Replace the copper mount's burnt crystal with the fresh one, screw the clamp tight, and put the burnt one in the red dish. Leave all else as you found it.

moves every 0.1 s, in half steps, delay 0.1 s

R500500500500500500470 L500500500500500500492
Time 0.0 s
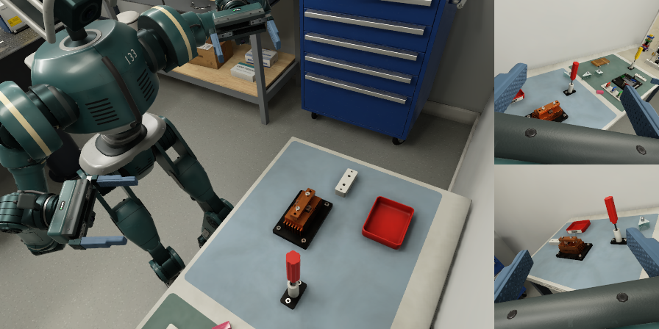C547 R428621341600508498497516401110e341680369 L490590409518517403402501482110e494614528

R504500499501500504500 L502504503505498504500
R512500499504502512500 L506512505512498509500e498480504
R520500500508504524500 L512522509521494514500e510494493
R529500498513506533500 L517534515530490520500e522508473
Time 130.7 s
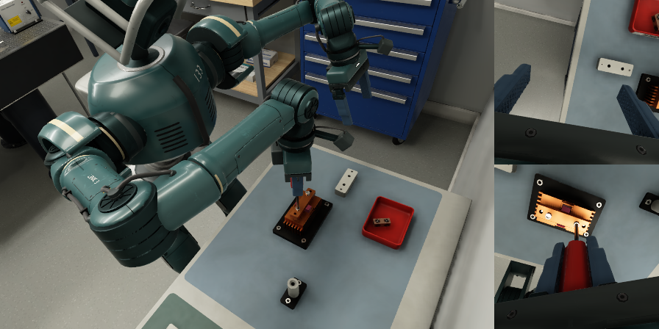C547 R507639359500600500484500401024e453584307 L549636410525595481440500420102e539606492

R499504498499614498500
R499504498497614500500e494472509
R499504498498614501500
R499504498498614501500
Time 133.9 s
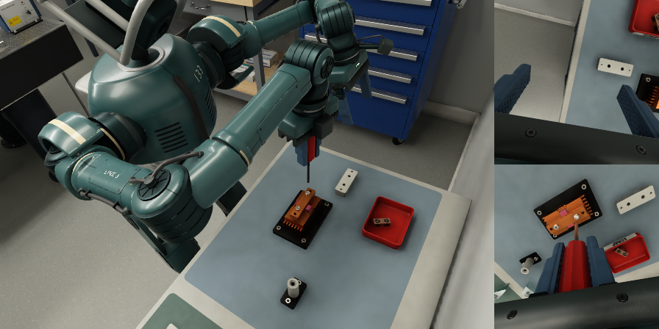C547 R514628368500600500572500569024e462588316 L549636409525595481440500420102e539606492

R500500500501398502500
R500498500500434500500
hold
R500500500500496500500
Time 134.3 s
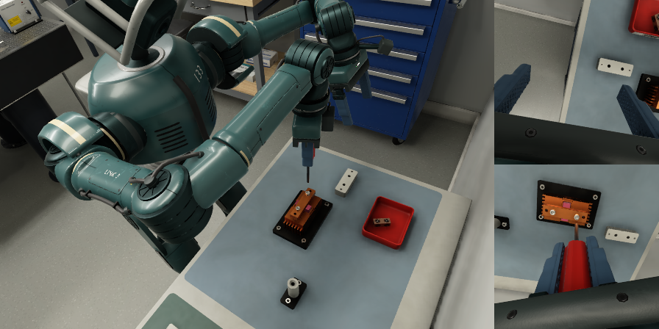C547 R514628368500600500521500598024e462588316 L549636409525595481440500420102e539606492

hold
hold
R500516500500500500500
R498530501500498500500
R498540501
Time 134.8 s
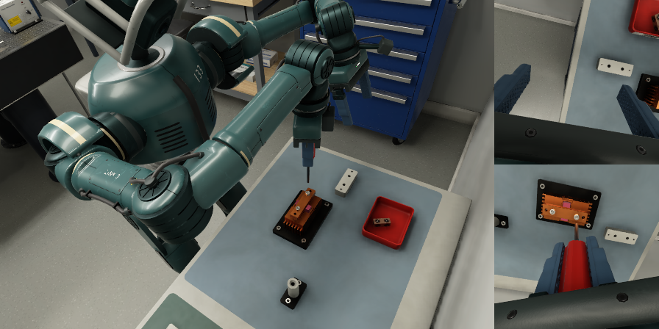C547 R514629368500600500521500598024e462588316 L549636409525595481440500420102e539606492

R500540500500498500500
R500534500500498500500
R500524500500506500500
R500510500499542498500
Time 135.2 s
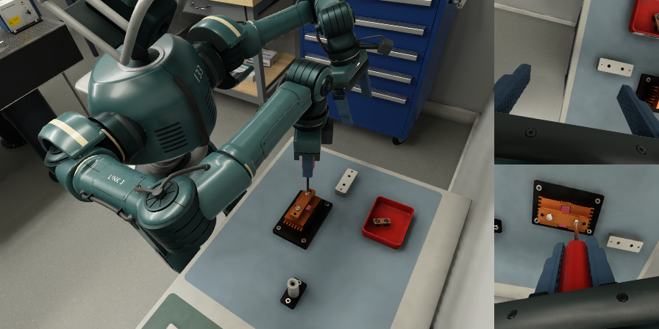C547 R514638368500600500519500598024e463593315 L549636409525595481440500420102e539606492

R500504500499580498500
R500504500500602500500e496484501
R500504500502606499500
R500504500500606500500
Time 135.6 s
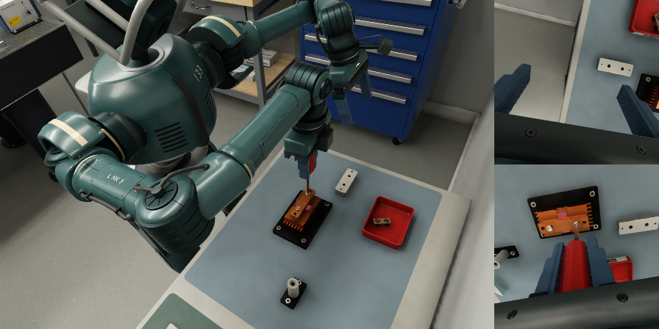C547 R514639368500600500563500578024e462591315 L549636409525595481440500420102e539606492

R500504500499598498500
R500504500500564500500
hold
R500504500500504500500
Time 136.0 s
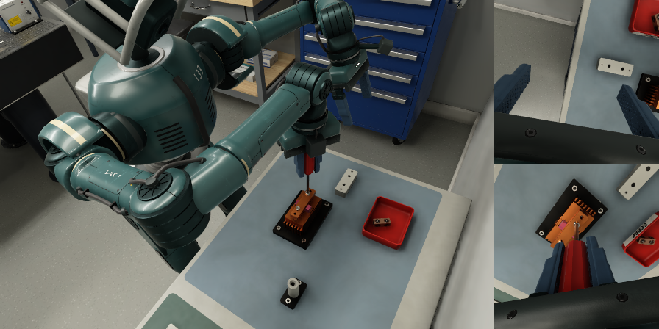C547 R514639368500600500597500524024e461589315 L549636410525595481440500420102e539606492

hold
hold
R501504502500542500500
R501504502500586500500
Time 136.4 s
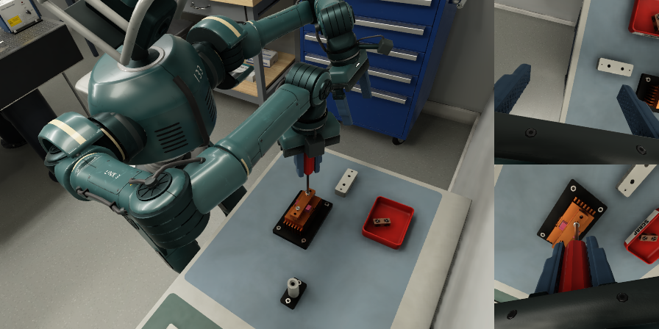C547 R514639368500600500598500522024e461589315 L549636409525595481440500420102e539606492

R500504500500604500500
R500504500499606498500
R500504500499606498500e494476505
R500504500499608498500
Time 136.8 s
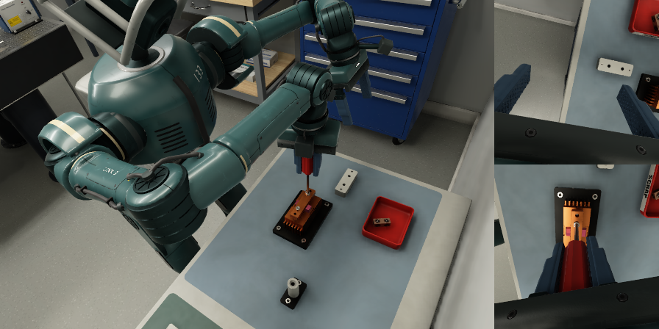C547 R514639368500600500590500456024e461586316 L549636409525595481440500420102e539606492

R500504500499608498500
R500504500500606500500
R500504500500606500500
R500504500499608498500
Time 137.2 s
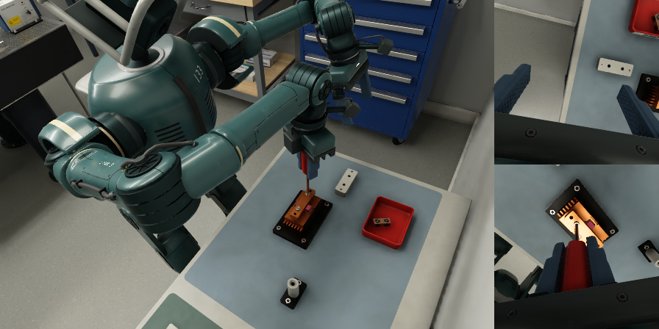C547 R514639368500600500534500406024e460581317 L549636409525595481440500420102e539606492

R500504500499608498500
R500504500499606498500e495472514
R502504499500606500500
R502504499498606501500
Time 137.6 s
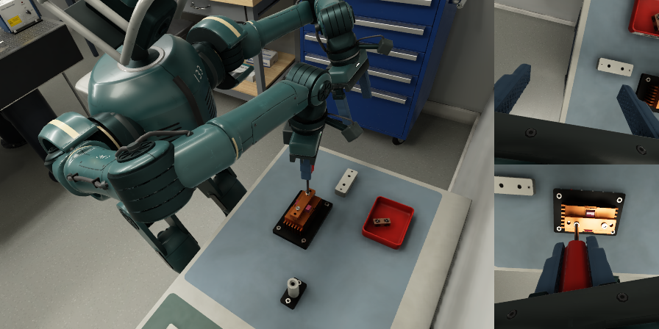C547 R514639368500600500458501409024e458576318 L549636409525595481440500420102e539606492

R500504500497608500500
R500504500497606500500
R499504498499606498500
R499504498499608498500
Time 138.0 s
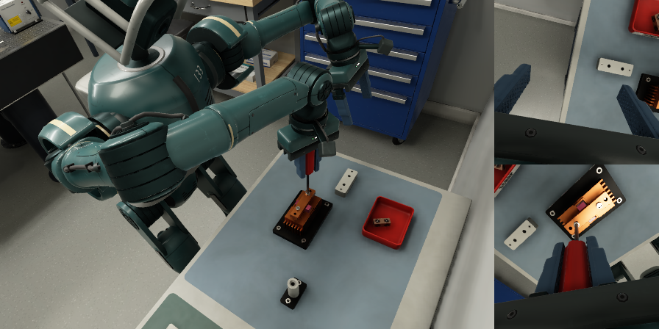C547 R514639368500600500407500464024e457571321 L549636409525595481440500420102e539606492

R499504498497606500500e491466524
R500502500498596501500
R499496498498548501500
R499490498498492501500
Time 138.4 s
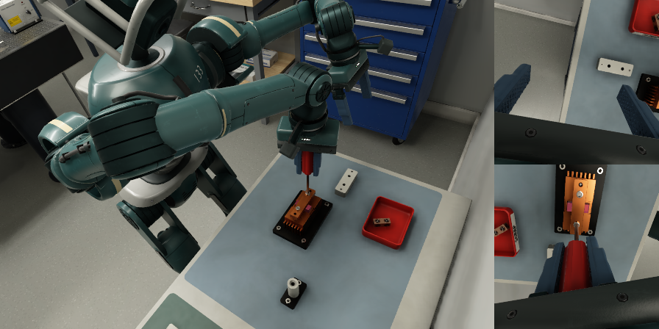C547 R514639368500600501407500537024e455565325 L549636410525595481440500420102e539606492

R499490498500438500500
R500496500500406500500
R501500502501392502500
R503498500501390502500
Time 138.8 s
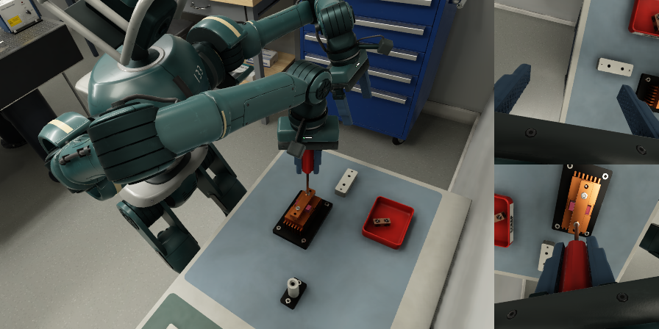C547 R514637368500600500400500505024e456567323 L549636409525595481440500420102e539606492

R500498500500388500500
R500500500500388500500
R500500500501390502500
R501500502501390502500
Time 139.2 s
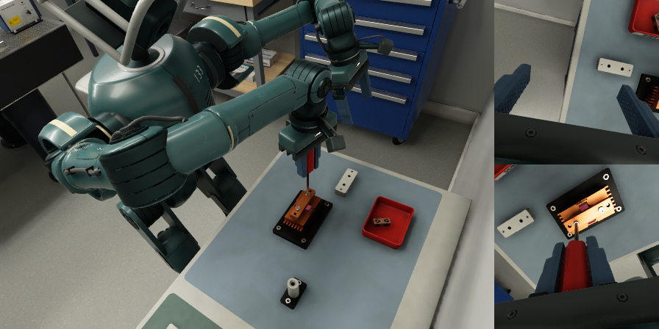C547 R514637368500600500427500431024e458573320 L549636409525595481440500420102e539606492

R500500500500390500500
R500500500500388500500
R500500500501390502500e505518494
R500500500501390502500
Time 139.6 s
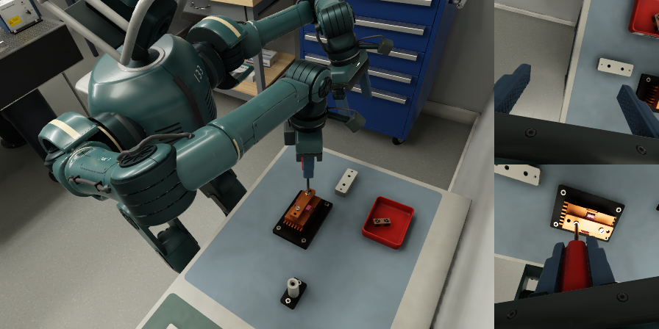C547 R514637368500600500499500400024e459579317 L549636409525595481440500420102e539606492

R500500500501390502500
R498500501501388502500
R501500502500388500500
R500500500500388500500
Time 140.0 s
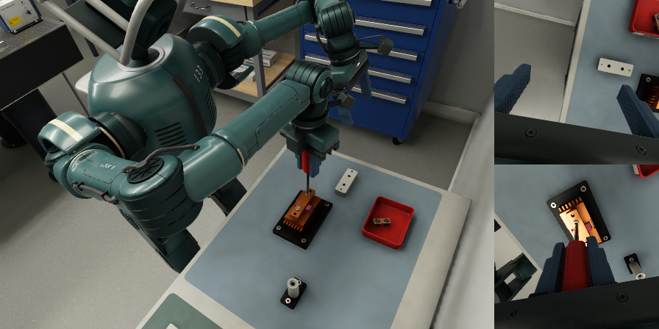C547 R514637368500600500571501430024e460584316 L549636409525595481440500420102e539606492

R498500501501390502500
R500500500500390503500
R501500502501390502500
R500500500500388500500
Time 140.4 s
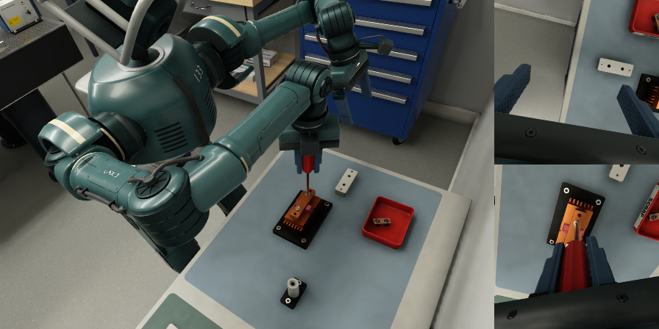C547 R514637368500600500600500503024e461588315 L549636409525595481440500420102e539606492

R500500500500388500500
R500500500501390502500e503508500
R500500500501388502500
R500500500501388502500
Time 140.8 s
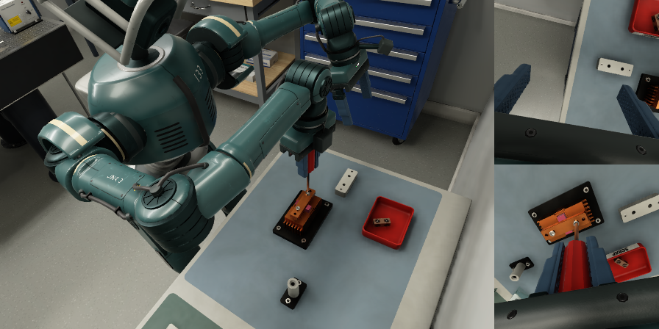C547 R514637368500600500567500574024e462591315 L549636409525595481440500420102e539606492

R498500501500388500500
R500500500500398500500
R500506500498434501500
R500512500
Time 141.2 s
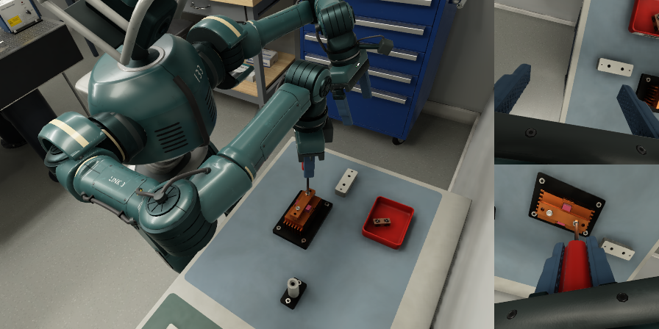C547 R514637368500600500494500600024e463594315 L549636409525595481440500420102e539606492

R500510500500496500500
hold
hold
hold
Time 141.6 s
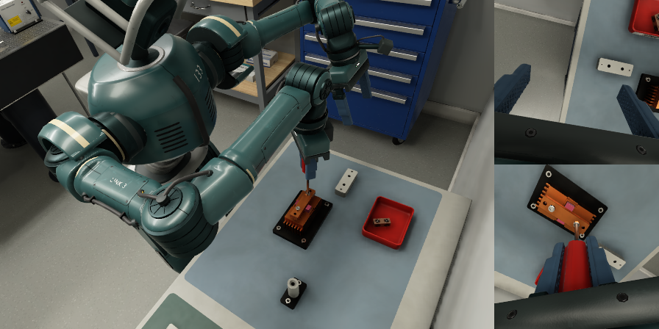C547 R514639368500600500483500599024e463595315 L549636409525595481440500420102e539606492

R500504500500546500500
R500504500500592500500
R500504500500614500500
R500504500499614498500
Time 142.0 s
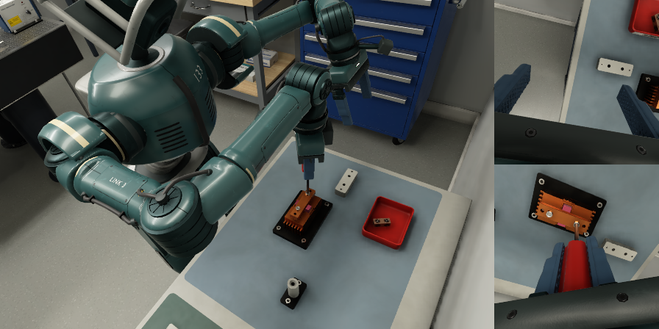C547 R514639368500600500514500599024e463594315 L549636409525595481440500420102e539606492

R500504500499616498500
R500504500499616498500e494484499
R500504500502616499500
R500504500502614499500
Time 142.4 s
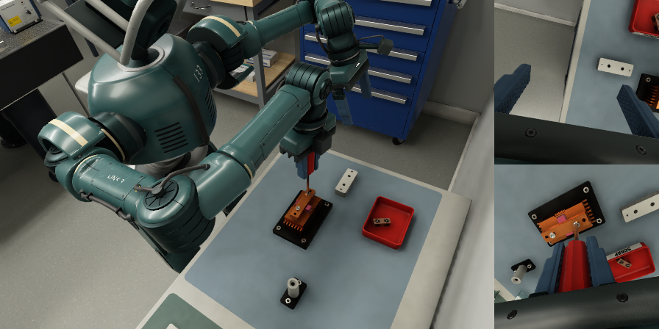C547 R514639368500600499582500557024e462591315 L549636409525595481440500420102e539606492

R500504500499616498500
R500504500499616498500e495478504
R500504500499616498500
R500504500500616500500
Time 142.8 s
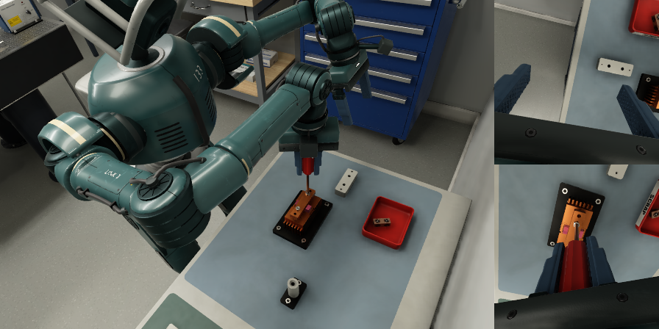C547 R514639368500600500598500478024e461588315 L549636409525595481440500420102e539606492

R500504500500614500500
R500504500499614498500
R500504500499616498500
R500504500499616498500e493474508
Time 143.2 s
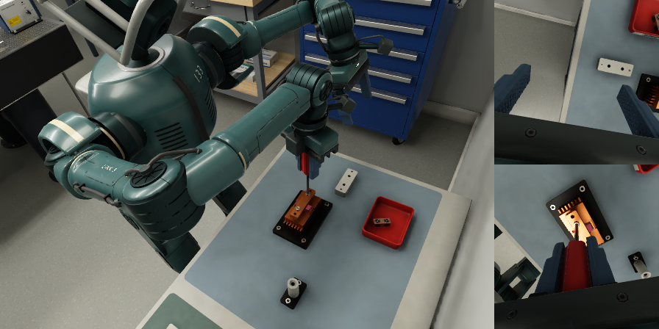C547 R514639368500600500551500414024e460584316 L549636409525595481440500420102e539606492

R500504500499616498500
R500504500499616498500
R500504500499616498500
R500504500500616500500
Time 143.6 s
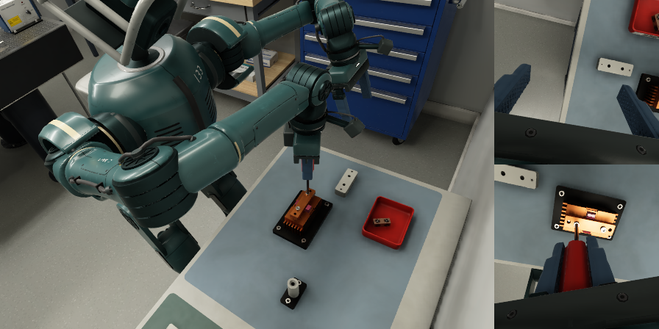C547 R514639368500600500470500404024e459579317 L549636409525595481440500420102e539606492

R500504500500614500500
R500504500499614498500e494470515
R500504500499616498500
R499504498499616498500
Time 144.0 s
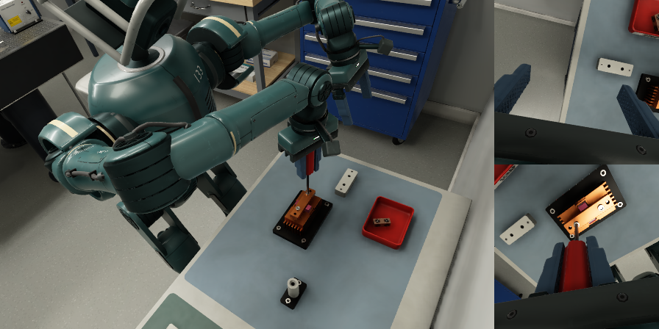C547 R514639368500600500410500457024e458574320 L549636409525595481440500420102e539606492

R500504497500616500500
R500502497498606501500
R500496500498554501500
R500490500498494501500
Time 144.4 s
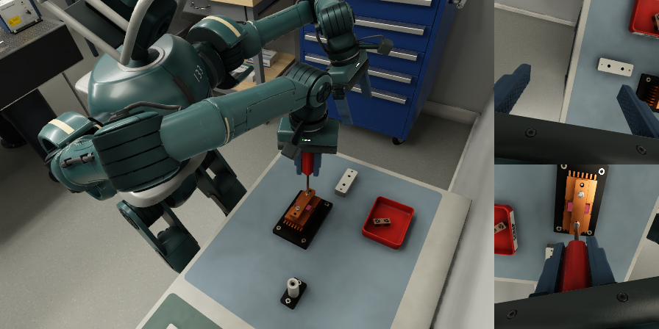C547 R514639368500600501406500535024e456568323 L549636409525595481440500420102e539606492

R499490498500440500500
R499494498500406500500
R500500500501392502500
R501500502501388502500
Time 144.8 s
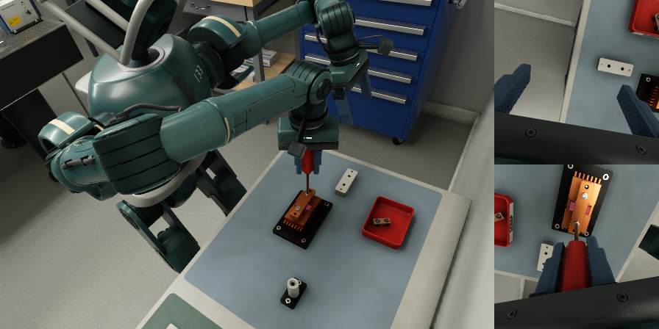C547 R514637368500600500400500504024e457570321 L549636409525595481440500420102e539606492

R501500502501390502500
R500500500500390500500e506520491
R500500500500390500500
R500500500500388500500
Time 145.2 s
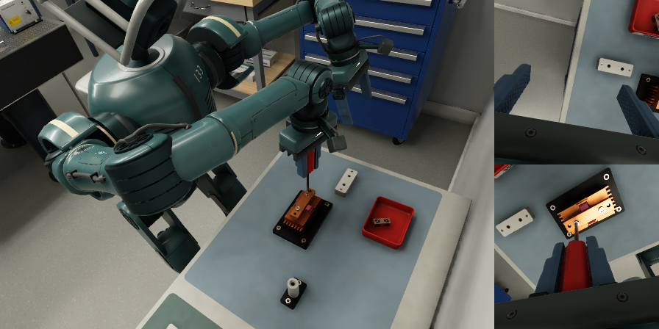C547 R514638368500600500428500430024e458576319 L549636409525595481440500420102e539606492

R500500500501388502500
R500500500501390502500
R500500500501390502500
R500500500501388502500
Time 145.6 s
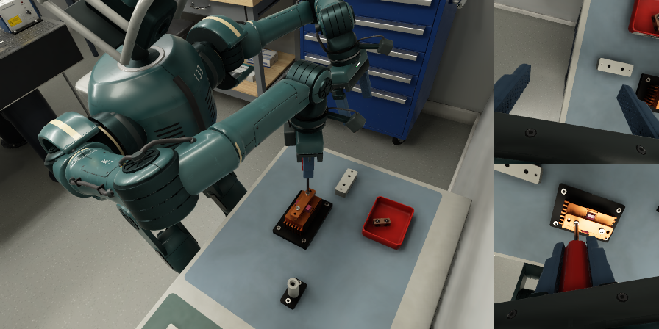C547 R514637368500600500500500400024e460581317 L549636409525595481440500420102e539606492

R501500502500390500500
R500500503500390500500
R498500501501388502500
R500500500500388503500
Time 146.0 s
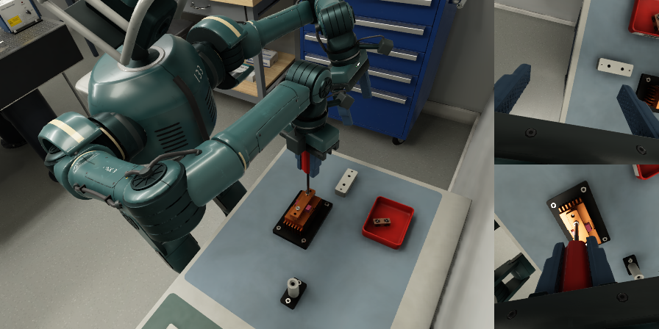C547 R514637368500600500572500431024e461586316 L549636409525595481440500420102e539606492

R502500499501388502500e504512499
R500500500501390502500
R500498500500390500500
R498500501500388500500
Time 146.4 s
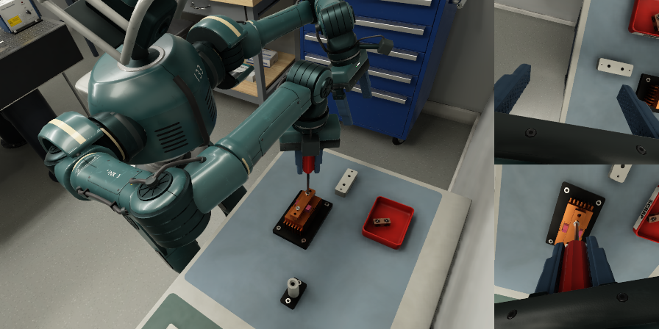C547 R514637368500600500600500505024e462589315 L549636409525595481440500420102e539606492

R498500501501388502500
R500500500501390502500
R500500500501390502500
R500500500500388500500
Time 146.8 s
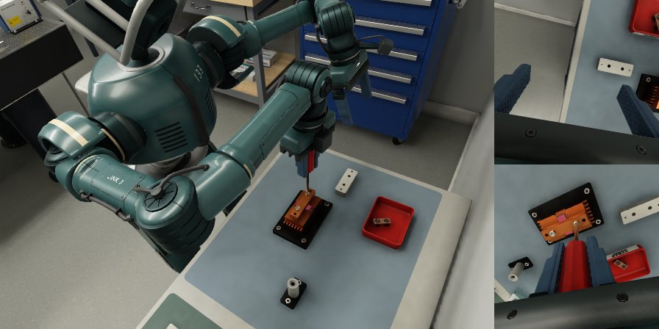C547 R514638368500600500566500575024e462592315 L549636409525595481440500420102e539606492

R500500500500388500500
R500500500498396501500
R500506500498434501500
R500512500500474500500
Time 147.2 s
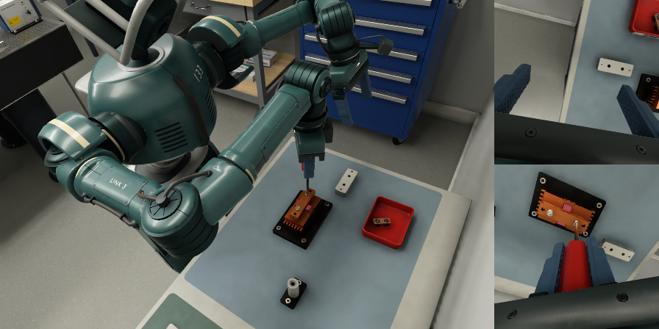C547 R514638368500600500493500600024e463595315 L549636409525595481440500420102e539606492

R500510500
R500504500
hold
hold
R500502500500546500500
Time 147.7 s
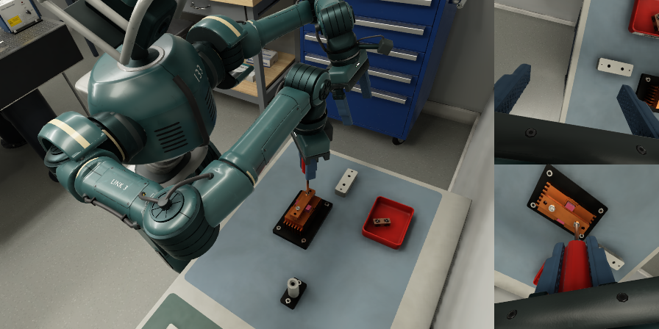C547 R514639368500600500481500598024e463596314 L549636409525595481440500420102e539606492

R500504500500592500500
R500504500500614500500e494482499
R500504500500616500500
R500504500500616500500
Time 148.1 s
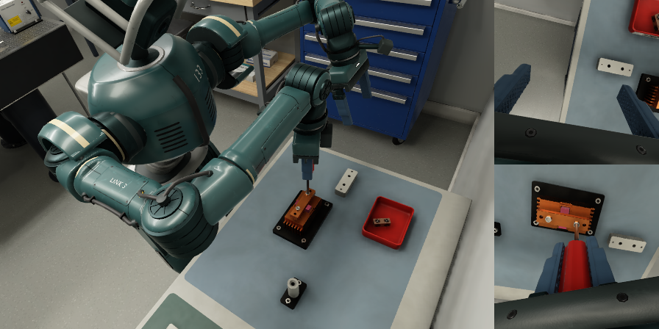C547 R514639368500600500532500595024e463594315 L549636409525595481440500420102e539606492

R500504500500614500500
R500504500499614498500
R500504500499616498500
R500504500499616498500
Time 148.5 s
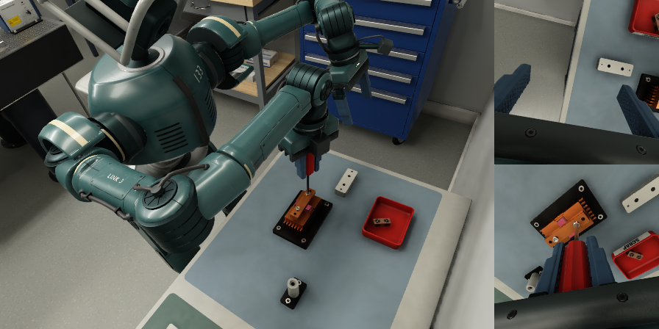C547 R514639368500600500592500540024e462591315 L549636409525595481440500420102e539606492

R500504500499614498500
R500504500499616498500
R500504500499614498500
R500504500499614498500
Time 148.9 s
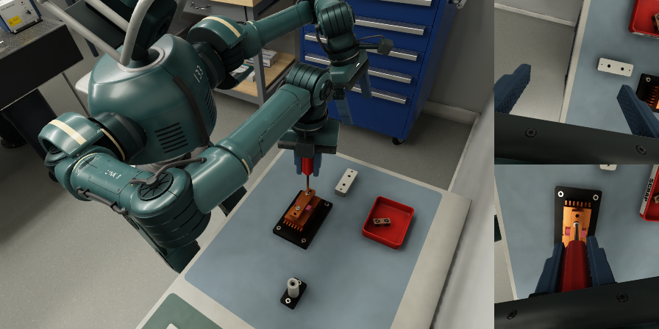C547 R514639368500600500591500459024e462588315 L549636409525595481440500420102e539606492

R500504500499616498500e494480502
R500504500499616498500
R500504500499614498500
R500504500499616498500e495478506
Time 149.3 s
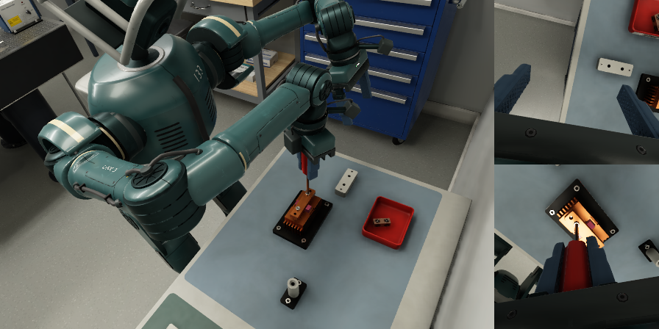C547 R514639368500600500532500405024e461584316 L549636409525595481440500420102e539606492

R500504500499616498500
R500504500499614498500
R499504498499614498500
R499504498499614498500e493472510
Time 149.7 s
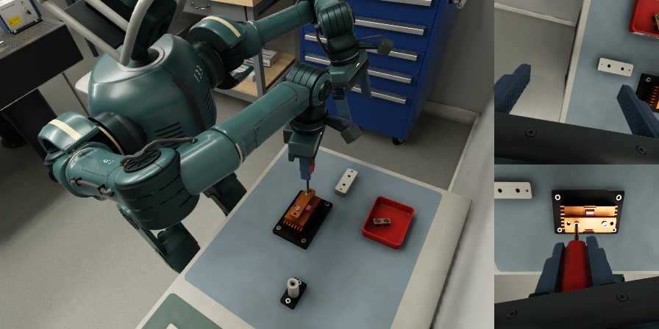C547 R514639368500600500452500412024e460580317 L549636409525595481440500420102e539606492

R499504498500614500500
R499504498500616500500
R500504500497616500500
R500504500497616500500
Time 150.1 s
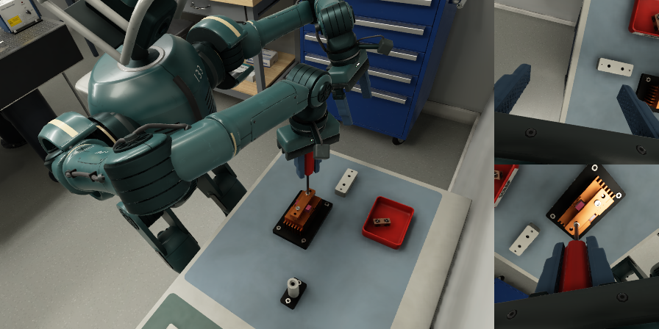C547 R514639368500600501403500476024e458574319 L549636409525595481440500420102e539606492

R499502498498604501500
R499496498500552500500
R499490498500492500500
R499490498498438501500
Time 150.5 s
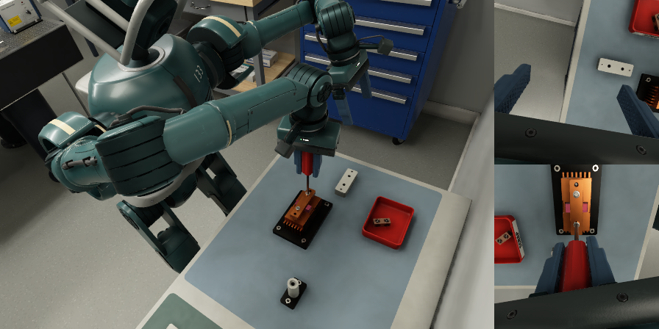C547 R514639368500600501409500540024e457570322 L549636409525595481440500420102e539606492

R500496500500406503500
R501500502501392502500
R501498502501390502500
R500498500500390500500e506520491
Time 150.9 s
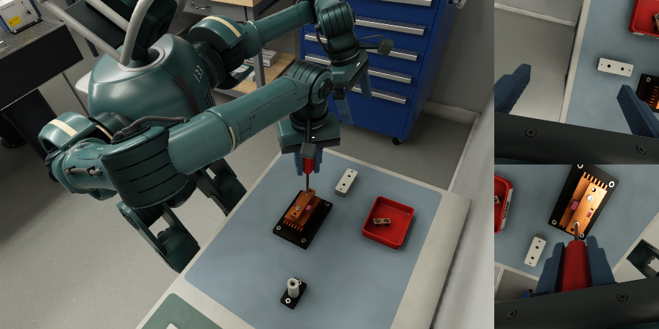C547 R514638368499600500401499483024e458574320 L549636409525595481440500420102e539606492

R500500500500390500500
R500500500501388502500
R500500500501388502500
R500500500501390502500
